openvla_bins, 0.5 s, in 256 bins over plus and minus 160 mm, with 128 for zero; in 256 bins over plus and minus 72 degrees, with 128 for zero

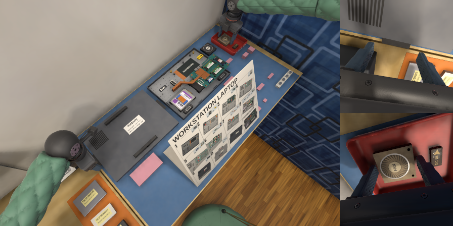R 309 -415 1040, 2 43 90, 70 64 -32, 73. L -301 181 725, 2 42 91, 71 63 -31, 80. Base. Camera 793, -2 -42 -90

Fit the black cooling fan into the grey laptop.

103 123 82 128 128 128 168 128 128 128 128 128 128 186 128 128 128
